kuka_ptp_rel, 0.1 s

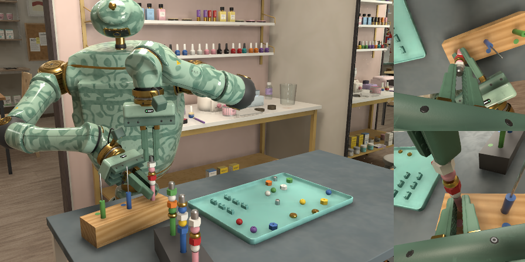R joints 78 7 -80 86 -145 42 10, 562 184 68, 39 77 -50, 89 -45 0, 10. L joints 98 33 -68 87 139 -140 -59, 566 190 159, -1 0 -100, 25 -97 -1, 11. Torso joints 228. Base. Camera 1378 374 410, -97 -9 -23, -9 100 -1

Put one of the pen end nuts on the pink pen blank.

R: PTP_REL {A1 0.04, A2 0.01, A3 0.01, A4 0.08, A5 -0.06, A6 0.07, A7 0.04}
R: GRIP(8.6)
L: PTP_REL {A1 0.18, A2 -0.02, A3 -0.18, A4 -0.06, A5 -0.11, A6 0.25, A7 -11.89}
L: GRIP(0.1)
